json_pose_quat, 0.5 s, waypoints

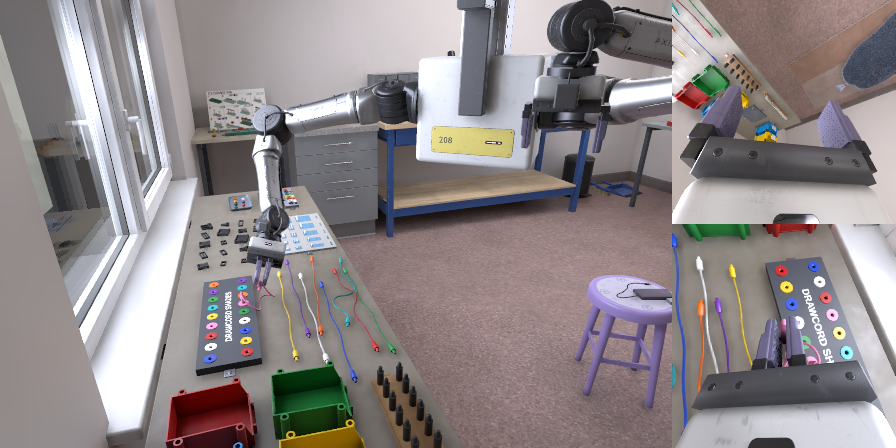R 502 -403 111, 79 33 -52, 53 -80 28, 10. L 430 220 482, 0 0 -100, 0 100 0, 94. Base. Camera 1225 250 634, -80 -47 -37, -49 87 -4
{"right": {"position": [0.502, -0.403, 0.111], "rotation": [0.014, -0.814, -0.314, -0.487], "gripper": 0.010}, "left": {"position": [0.430, 0.220, 0.482], "rotation": [0.000, 0.000, 1.000, 0.000], "gripper": 0.094}, "base": [0.000, 0.000, 0.000]}

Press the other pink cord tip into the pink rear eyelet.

{"right": {"position": [0.531, -0.427, 0.123], "rotation": [-0.061, -0.708, -0.574, -0.407], "gripper": 0.000}, "left": {"position": [0.429, 0.221, 0.482]}}
